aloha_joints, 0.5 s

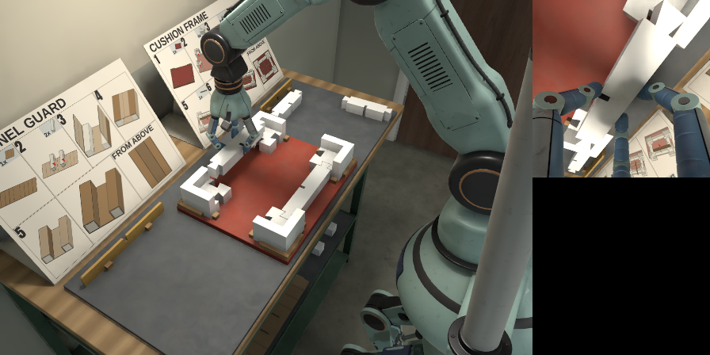R joints 0 27 96 0 49 0, 500 3 107, -1 0 -100, 100 0 -1, 43, tips 0 -34 147, 24 14 146, -23 14 146. Torso joints 255. Base. Camera -5 645 782, 39 -60 -70, -85 -53 -1
[-0.007, 0.468, 1.677, -0.002, 0.848, 0.005, 0.30, 0.000, -0.034, 0.147, 0.024, 0.014, 0.146, -0.023, 0.014, 0.146, 0.255, 0.000, 0.000, 0.000]

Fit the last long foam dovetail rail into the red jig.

[-0.008, 0.492, 1.692, 0.000, 0.802, -0.003, 0.20, 0.000, -0.029, 0.146, 0.023, 0.011, 0.145, -0.023, 0.012, 0.146, 0.255, 0.000, 0.000, 0.000]
